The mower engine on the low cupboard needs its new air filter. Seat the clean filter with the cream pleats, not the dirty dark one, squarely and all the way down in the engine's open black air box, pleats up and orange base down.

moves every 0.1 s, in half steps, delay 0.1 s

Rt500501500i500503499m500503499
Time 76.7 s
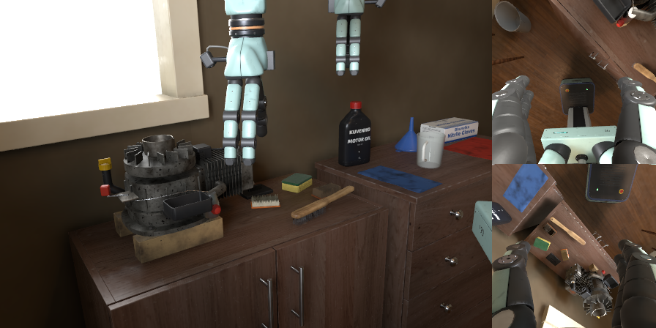C517 R561522526500600500478500402152t500408677i515590678m485590678e647460504 L499545440500600500522500598152t500592677i515409678m485409678e569477384

Rt500494496i500511495m500511495
Rt500510503
Rt500521508
Rt500521508
Rt500521506
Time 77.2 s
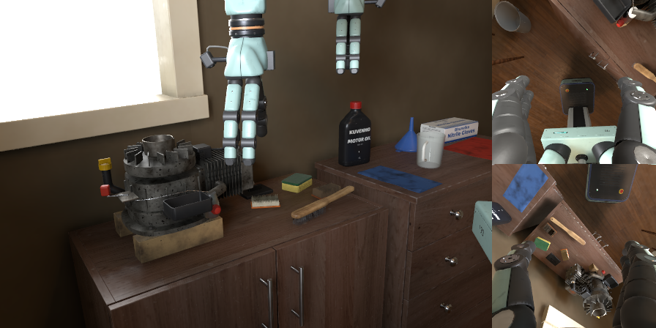C517 R561522526500600500478500402152t500425683i515601674m485601674e647460504 L499545440500600500522500598152t500592677i515409678m485409678e569477384

Rt500520504
hold
Rt500511501
Rt500507500
Rt500506500
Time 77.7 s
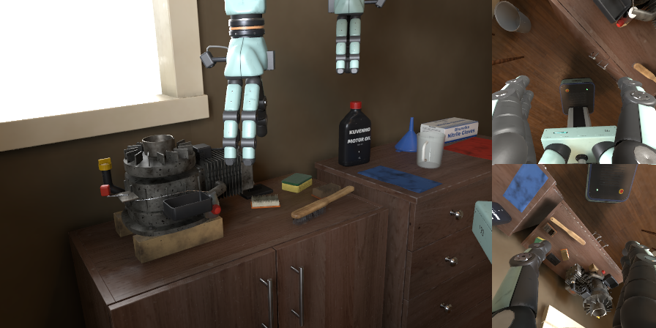C517 R561522526500600500478500402131t500447686i515601673m485601673e647460504 L499545440500600500522500598152t500592677i515409678m485409678e569477384

Rt500506500
Rt500505500
Rt500505499
R500502500t500501500
R495508504500504500500t500501500
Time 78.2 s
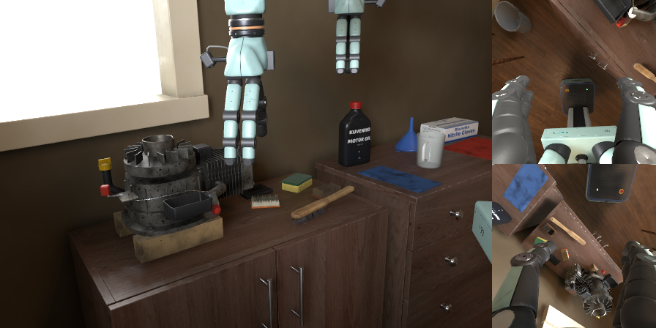C517 R561522526500600500478500402124t500454686i515601673m485601673e647460504 L499545440500600500522500598152t500592677i515409678m485409678e569477384

R492518509500510500500t500501500
R486532515500518500500
R480546520500526503500
R473558525500532503500
R470566530500534503500t500501500
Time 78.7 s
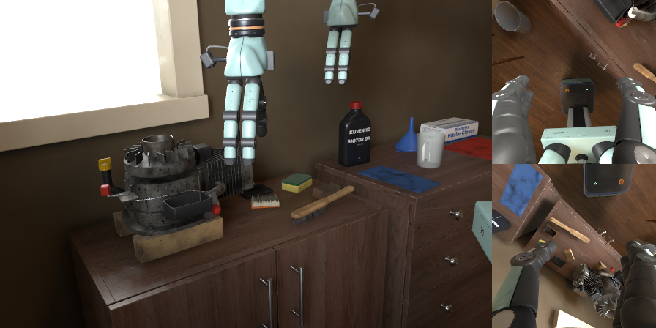C517 R556531530499600500461499408123t500455686i515601673m485601673e643461506 L499545440500600500522500598152t500592677i515409678m485409678e569477384

R468568531500536503500
R470568530501536504500
R470568530501536504500
R468568531501536504500
R465572531501538504500
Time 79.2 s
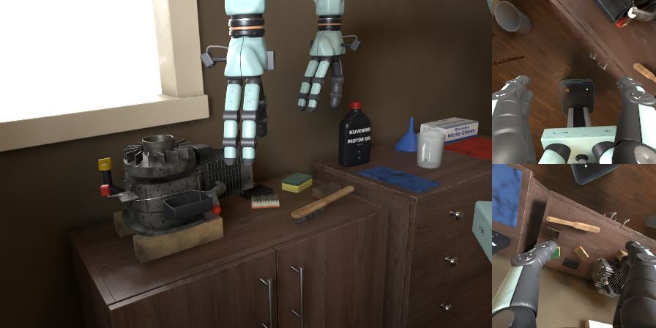C517 R548549538497600500433498426122t500456686i515601673m485601673e634465512 L499545440500600500522500598152t500592677i515409678m485409678e569477384

R465578531501538504500
R463582530502536503500
R460588530502536503500
R457590529502536503500
R457592529501536504500
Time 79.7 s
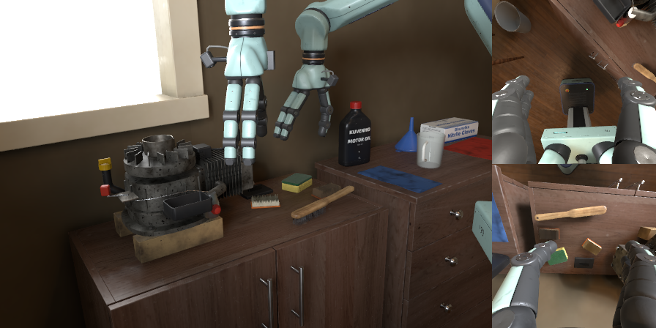C517 R538571546496600502412497452122t500456686i515601673m485601673e621473518 L499545440500600500522500598152t500592677i515409678m485409678e569477384

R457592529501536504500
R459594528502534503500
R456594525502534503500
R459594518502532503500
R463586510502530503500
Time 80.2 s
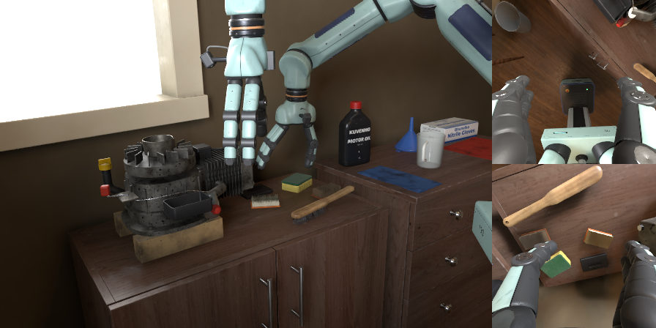C517 R527596552495600504402496482122t500456686i515601673m485601673e605485523 L499545440500600500522500598152t500592677i515409678m485409678e569477384

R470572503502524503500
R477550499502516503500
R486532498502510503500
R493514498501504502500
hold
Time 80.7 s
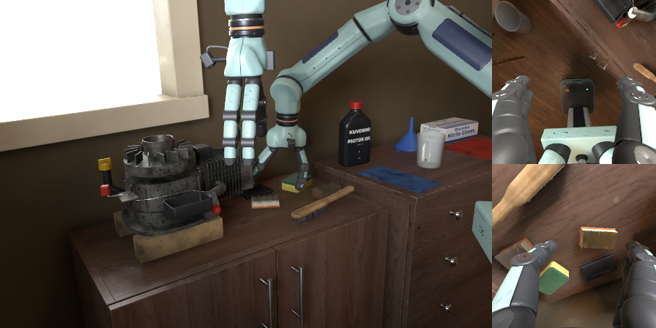C517 R522608553494600506400495496122t500456686i515601673m485601673e597492523 L499545440500600500522500598152t500592677i515409678m485409678e569477384

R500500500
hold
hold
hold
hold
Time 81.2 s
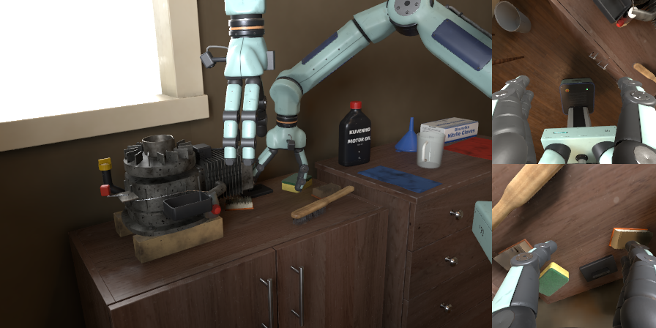C517 R522608553494600506400495495122t500456686i515601673m485601673e597492523 L499545440500600500522500598152t500592677i515409678m485409678e569477385

R496502505499494498500t500503499
R492504509498488497500
R486508515495480496500t500504499
R483510520495474496500t500504499
R483512525494470495500t500504499
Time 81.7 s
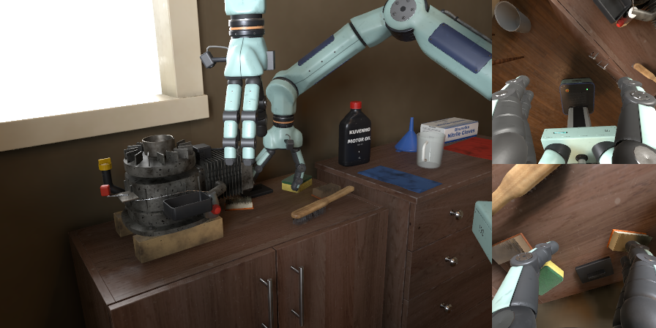C517 R519610556496600503402497482118t500460685i515601673m485601673e595497526 L499545440500600500522500598152t500592677i515409678m485409678e569477384

R481512524494468495500t500504499
R481514524494470495500t500504499
R480518520495474496500t500504498
R484520512498484497500t500503498
R492520503t500504498
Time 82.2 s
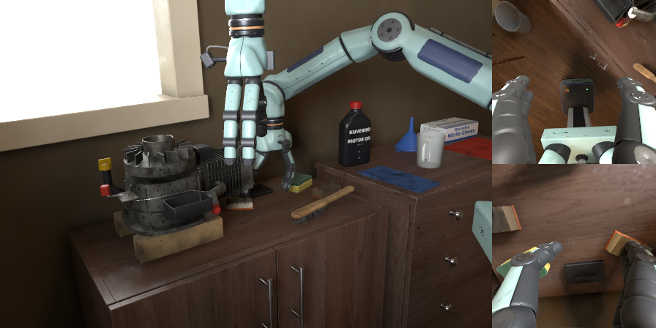C517 R515613561500600498408499460112t500466683i515601673m485601673e590507530 L499545440500600500522500598152t500592677i515409678m485409678e569477384

R500512500502500499500t500505498
R508502501t500505498
R513496500504500495500t500505498
R516496501504500492500t500504497m500498501
R510496500t500504498m500497502
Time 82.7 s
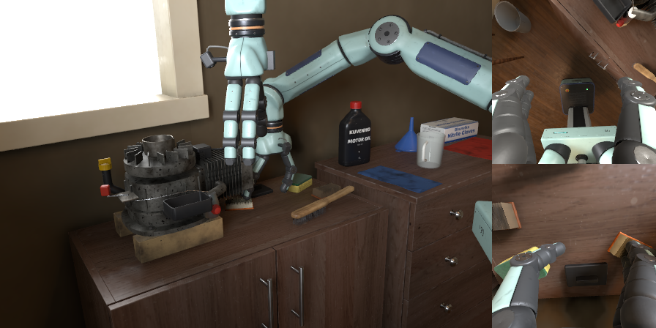C517 R516615561503600499409502459106t500473679i515601673m485602673e589509530 L499545440500600500522500598152t500592677i515409678m485409678e569477384

Rt500504497i500498501m500496502
Rt500505497m500495503
Rt500505497i500499500m500494502
Rt500504497
R502496499t500480501i500487504m500487504
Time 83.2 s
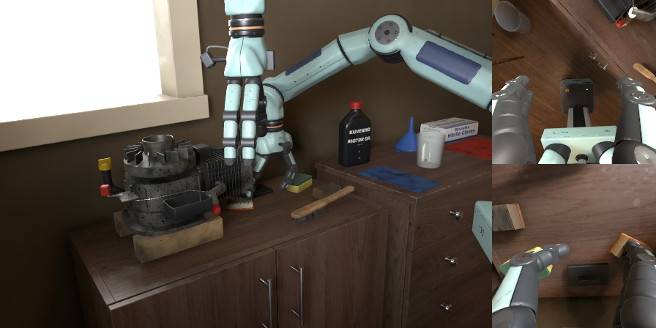C517 R517614561504600500409503459096t500481674i515600673m485599674e588508529 L499545440500600500522500598152t500592677i515409678m485409678e569477385

R502486499500498500500i500483505m500485504
R502480499501494502500i500483504m500484504
R502482499504490505500t500478500i500487501m500487501
R502486499504484509500t500482500i500489500m500488500
R503484498506476515500i500489500m500489500
